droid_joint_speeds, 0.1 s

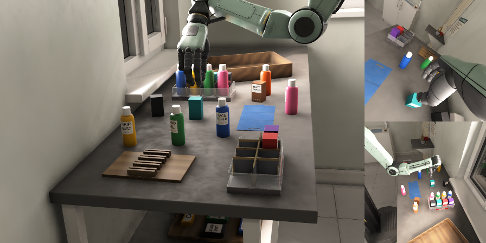R joints 16 24 86 40 -110 -81, 596 -24 140, 0 1 -100, 19 98 1, 46, tips 19 23 149, 31 88 150, 8 89 150, -13 48 80. Torso joints 775. Base. Camera 393 1310 482, 18 -92 -34, -98 -17 -6

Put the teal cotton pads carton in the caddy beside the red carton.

[0.06, 0.27, -0.74, -0.10, 0.08, -0.69, 0.60, 0.000, 0.000, 0.000, 0.000, 0.000, 0.000, 0.000, 0.000, 0.000, 0.000, 0.000, 0.000, 0.000, 0.000, 0.000, 0.00]
